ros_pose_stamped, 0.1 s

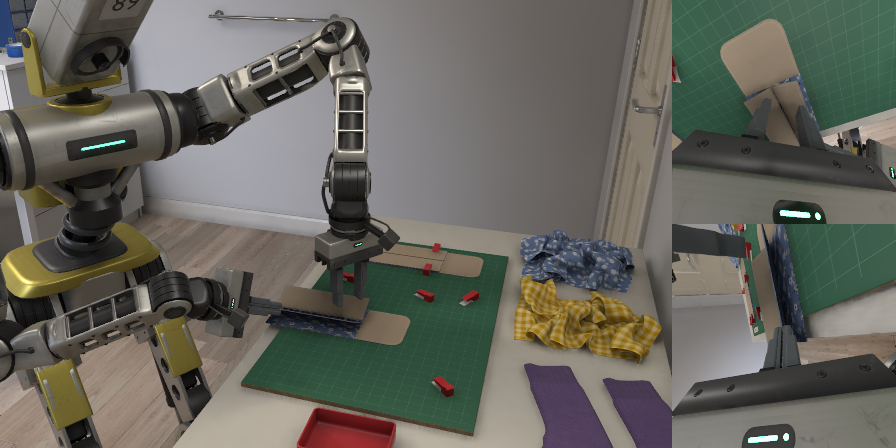R 309 186 38, 5 90 -44, 25 -44 -86, 0. L 410 276 73, -1 0 -100, -12 -99 0, 36. Base. Camera 1141 -407 638, -69 61 -39, 67 75 0
right_pose: {position: {x: 0.3093, y: 0.1857, z: 0.0380}, orientation: {x: -0.844, y: -0.095, z: -0.089, w: 0.521}}
right_gripper: {position: 0.0003}
left_pose: {position: {x: 0.4097, y: 0.2761, z: 0.0733}, orientation: {x: -0.998, y: 0.060, z: 0.003, w: 0.001}}
left_gripper: {position: 0.0355}
base: {forward: 0.0000, left: 0.0000, turn_left: 0.000}

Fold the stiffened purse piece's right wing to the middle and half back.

right_pose: {position: {x: 0.3094, y: 0.1861, z: 0.0378}, orientation: {x: -0.844, y: -0.096, z: -0.089, w: 0.521}}
right_gripper: {position: 0.0005}
left_pose: {position: {x: 0.4060, y: 0.2723, z: 0.0713}, orientation: {x: -0.996, y: -0.089, z: 0.003, w: 0.000}}
left_gripper: {position: 0.0325}
base: {forward: 0.0000, left: 0.0001, turn_left: 0.000}
